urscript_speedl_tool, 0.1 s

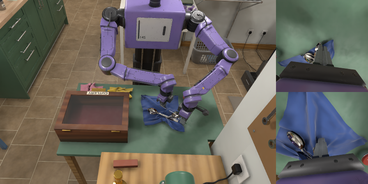R 186 918 735, 0 100 0, 62 0 79, 0. L 286 888 609, 1 100 0, -58 0 -81, 5. Base. Camera 931, 3 73 68, 100 -4 0

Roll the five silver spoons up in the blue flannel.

speedl(in_tool([0.000, 0.000, 0.000, 0.00, 0.00, 0.00]), a=5) # right
rq_move(255) # right
speedl(in_tool([0.022, 0.001, -0.001, 0.00, 0.00, 0.00]), a=5) # left
rq_move(242) # left
set_base([0.000, 0.000, 0.00])
